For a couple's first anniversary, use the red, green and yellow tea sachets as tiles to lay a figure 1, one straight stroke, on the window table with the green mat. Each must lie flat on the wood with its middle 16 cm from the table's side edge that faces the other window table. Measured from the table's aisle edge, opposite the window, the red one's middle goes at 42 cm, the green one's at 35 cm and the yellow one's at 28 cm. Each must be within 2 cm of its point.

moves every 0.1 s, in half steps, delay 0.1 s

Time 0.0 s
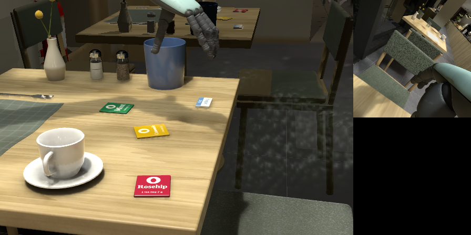C521 R506553490500600500598500479096t515488623i526605624m505606625r484606622l460602603e400501477

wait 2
Rr501490501l500498501
Rr504458494l505476507
Rr505437467l511447495
Rr503451447l512441467
Rr501479455l507464454
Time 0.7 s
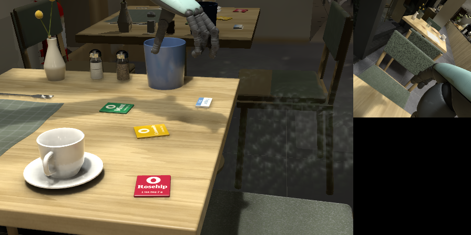C521 R506553490500600500598500479096t515488623i526605624m505606625r489549601l469559605e400501477

Rl501491467
Rr500500493l499502486
Rl500501494
R493510500500496500500t500504501i500497501m500496500
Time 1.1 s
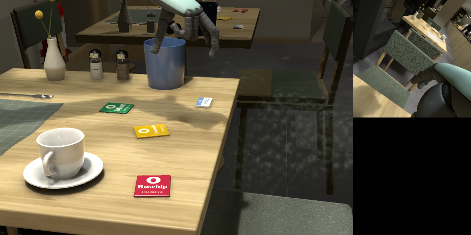C521 R506553490500600500598500479096t515488623i526605624m505606625r489540567l473538562e400501477

R483524502500488500500t500507501i499493501m500493500
R467544501500480500500t500508501i499490501m500490500
R455562502500474500500t500506500i500496500m500495500
R450576503500470500500t500502500i500501500m500499500
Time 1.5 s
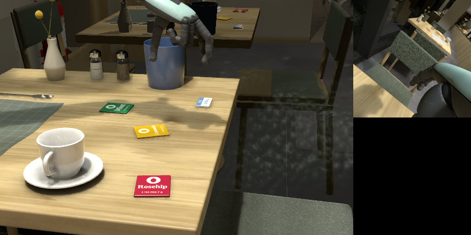C521 R501560491500600500600500490086t515496624i525596626m505598625r489540566l473538560e393503473

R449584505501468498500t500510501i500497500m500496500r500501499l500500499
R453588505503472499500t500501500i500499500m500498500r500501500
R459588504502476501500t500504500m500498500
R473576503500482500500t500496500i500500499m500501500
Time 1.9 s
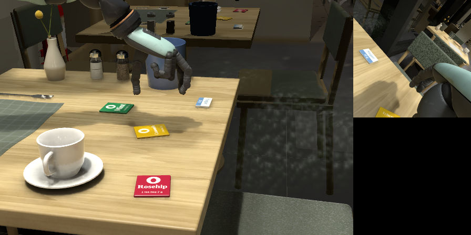C521 R490579492500600500599500512079t515501625i525595626m505595625r489540566l473538559e386504470

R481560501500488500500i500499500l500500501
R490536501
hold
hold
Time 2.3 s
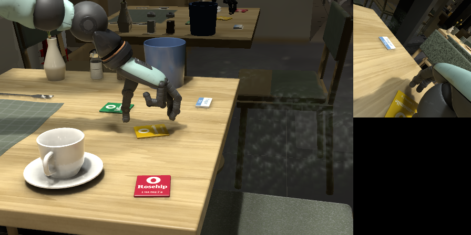C521 R487590492500600500598500520082t515498625i525595626m505596625r489541566l473538560e387504470

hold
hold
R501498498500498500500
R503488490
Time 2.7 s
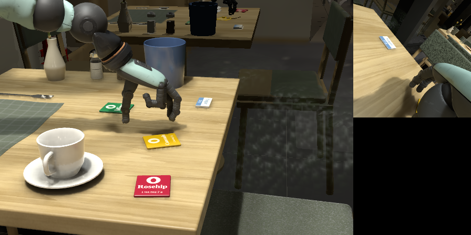C521 R487590492500600500598500520082t515498625i525595626m505596625r489541566l473538560e387504470

R510480478
R519484460
R525494445500498500500
R522508450
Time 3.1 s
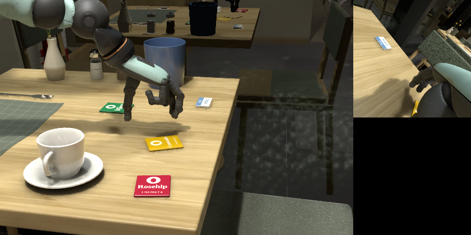C521 R490586486500600500598500521082t515498625i525595626m505596625r489541566l473538560e388504469

R515516467
R506512485
hold
hold
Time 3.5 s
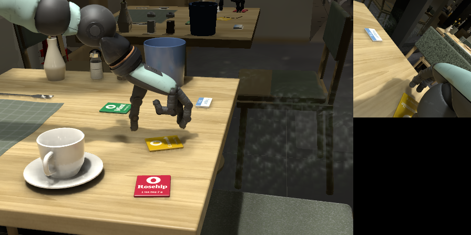C521 R492589479500600500598500521082t515498625i525595626m505596625r489541566l473538560e392503468

hold
R503510490
R507518483
R510522483
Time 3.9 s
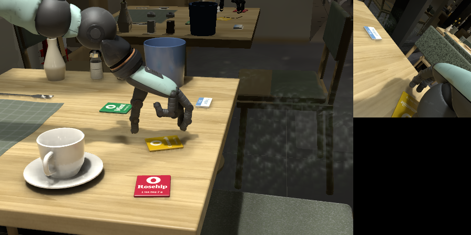C521 R493591478500600500598500522082t515498625i525595626m505596625r489541566l473538560e393503467

R506524490
R501520494
R499514497
hold
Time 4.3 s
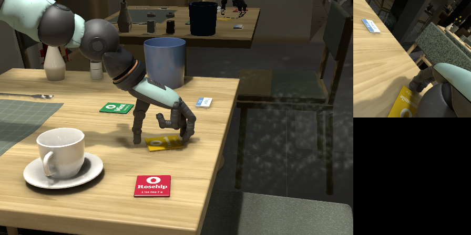C521 R494595476500600500598500521082t515498625i525595626m505596625r489541566l473538560e397502467

R502502501
hold
hold
R498502499
R498506499
